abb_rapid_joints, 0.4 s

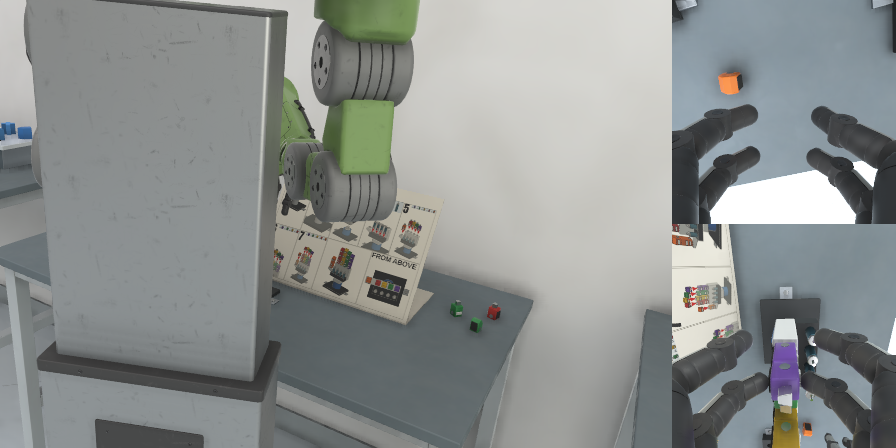R joints -25 -5 74 41 126 140 -7, 496 -2 981, 1 0 -100, -93 37 -1, 44, tips 19 -30 146, 18 30 147, -18 21 145, -18 -20 145. L joints 11 -11 74 29 36 -112 78, 513 283 868, 0 0 -100, -61 -80 0, 39, tips 18 27 146, 18 -27 146, -18 -27 146, -18 27 146. Torso joints 774. Base. Camera -749 -250 1442, 93 7 -35, 11 -99 9
T_ROB_R: MoveAbsJ [-25.3,-4.8,73.5,40.9,125.8,140.1,-7.3], vmax, fine, tool0;
T_ROB_R: g_MoveTo 44.4;
T_ROB_R: Set_thumb [18.8,-30.1,146.5];
T_ROB_R: Set_index [18.4,30.2,146.6];
T_ROB_R: Set_middle [-18.4,20.6,145.4];
T_ROB_R: Set_ring [-18.4,-20.5,145.2];
T_ROB_L: MoveAbsJ [11.1,-11.0,73.7,28.7,36.4,-111.5,77.9], vmax, fine, tool0;
T_ROB_L: g_MoveTo 38.7;
T_ROB_L: Set_thumb [18.4,27.4,146.4];
T_ROB_L: Set_index [18.4,-27.3,146.3];
T_ROB_L: Set_middle [-18.4,-26.7,146.4];
T_ROB_L: Set_ring [-18.4,26.6,146.1];
Set_torso [773.6];
Set_base [0.0,0.0,0.0];

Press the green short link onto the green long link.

T_ROB_R: MoveAbsJ [-23.0,-6.8,83.2,36.5,120.5,147.0,-15.9], vmax, fine, tool0;
T_ROB_R: g_MoveTo 42.1;
T_ROB_R: Set_thumb [18.8,-29.1,146.5];
T_ROB_R: Set_index [18.4,28.2,146.6];
T_ROB_R: Set_middle [-18.4,26.6,146.4];
T_ROB_R: Set_ring [-18.4,-26.6,146.1];
T_ROB_L: MoveAbsJ [11.1,-11.1,73.7,28.8,36.4,-111.6,77.9], vmax, fine, tool0;
T_ROB_L: g_MoveTo 38.8;
T_ROB_L: Set_index [18.4,-27.4,146.2];
T_ROB_L: Set_middle [-18.4,-26.8,146.3];
T_ROB_L: Set_ring [-18.4,26.7,146.0];
Set_base [0.0,-0.1,0.0];
